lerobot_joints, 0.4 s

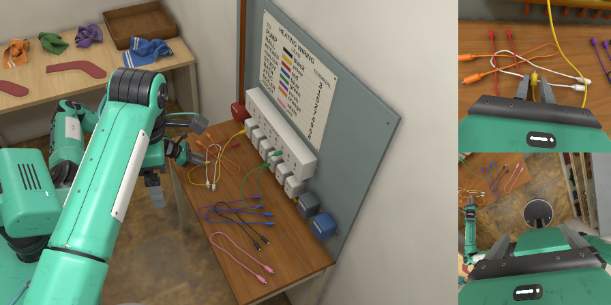R joints 160 13 -103 80 -24 107 -111, 348 6 1533, 0 0 -100, 0 -100 0, 110. L joints -56 73 20 98 34 -2 39, 462 640 835, 81 -1 -59, -2 -100 -1, 25. Torso joints 690. Base. Camera 417 -467 2110, 10 66 -74, 99 -16 -1
{"right_j1.pos": 159.7, "right_j2.pos": 12.9, "right_j3.pos": -103.3, "right_j4.pos": 79.6, "right_j5.pos": -23.7, "right_j6.pos": 106.6, "right_j7.pos": -111.3, "right_grip.pos": 100, "left_j1.pos": -56.4, "left_j2.pos": 73.3, "left_j3.pos": 20.5, "left_j4.pos": 98.1, "left_j5.pos": 33.8, "left_j6.pos": -2.1, "left_j7.pos": 39.3, "left_grip.pos": 22, "t1.pos": 690.3, "forward.pos": 0.0, "left.pos": 0.0, "turn_left.pos": 0.0}

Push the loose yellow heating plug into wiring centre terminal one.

{"right_j1.pos": 159.7, "right_j2.pos": 12.9, "right_j3.pos": -103.3, "right_j4.pos": 79.6, "right_j5.pos": -23.7, "right_j6.pos": 106.6, "right_j7.pos": -111.3, "right_grip.pos": 100, "left_j1.pos": -50.1, "left_j2.pos": 73.7, "left_j3.pos": 12.8, "left_j4.pos": 94.9, "left_j5.pos": 33.2, "left_j6.pos": 1.6, "left_j7.pos": 38.6, "left_grip.pos": 22, "t1.pos": 690.4, "forward.pos": -0.1, "left.pos": 0.0, "turn_left.pos": 0.0}
